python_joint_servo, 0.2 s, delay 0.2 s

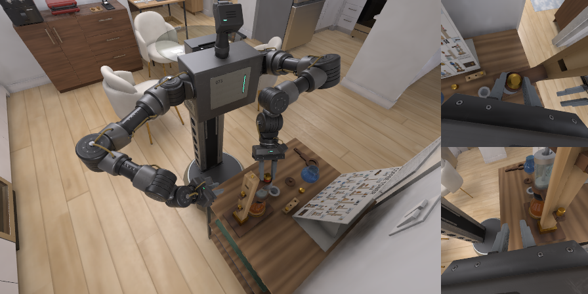R joints 88 65 -99 108 -43 36 -131, 458 -255 209, -7 80 -59, 100 9 -1, 24. L joints 112 -4 -99 98 -68 -14 -12, 552 -94 302, 51 -25 -82, -42 -91 2, 34. Torso joints 715. Base. Camera 795 -466 953, -54 34 -77, 52 86 2
right.servo_j([1.529, 1.140, -1.724, 1.891, -0.744, 0.632, -2.279])
right.gripper.move(0.024)
left.servo_j([1.953, -0.062, -1.734, 1.708, -1.184, -0.242, -0.212])
left.gripper.move(0.034)
torso.move(0.715)
base.move(0.000, 0.000, 0.000)

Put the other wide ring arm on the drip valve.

left.servo_j([1.962, -0.058, -1.727, 1.720, -1.193, -0.235, -0.203])
left.gripper.move(0.049)
